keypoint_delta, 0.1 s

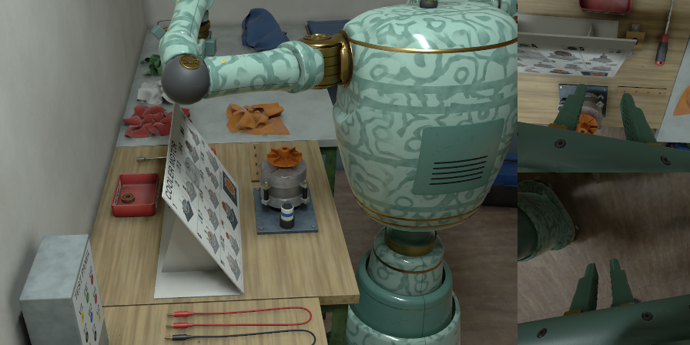R 445 749 1704, 0 100 0, 6 0 100, 16. L -148 617 1378, -1 100 1, 11 -1 99, 44. Base. Camera 946, 0 53 85, 100 1 0

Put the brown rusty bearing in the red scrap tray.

R500500500 L512500501503501501503501501 B500500500
